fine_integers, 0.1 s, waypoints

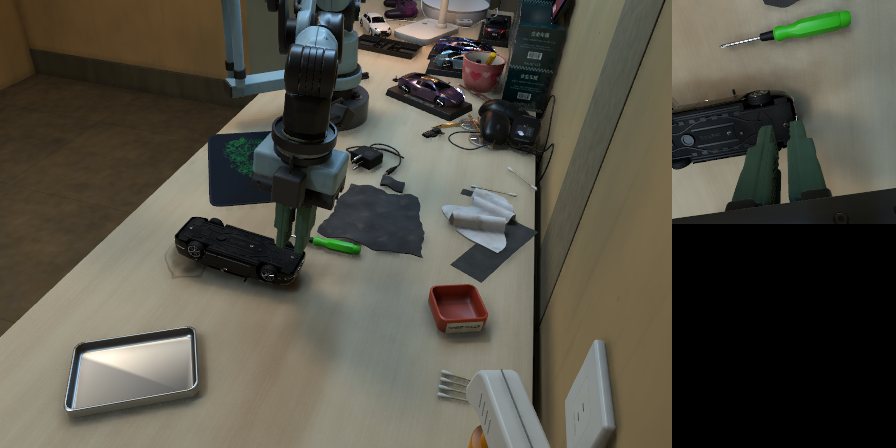R 424 -272 73, -7 -7 -100, 71 69 -10, 13. Camera 901 -485 484, -70 40 -60, 47 88 4
42381,-27202,7301,-12049,-28562,1414,1277

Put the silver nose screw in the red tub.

42205,-27106,5901,-12209,-28464,1454,1277
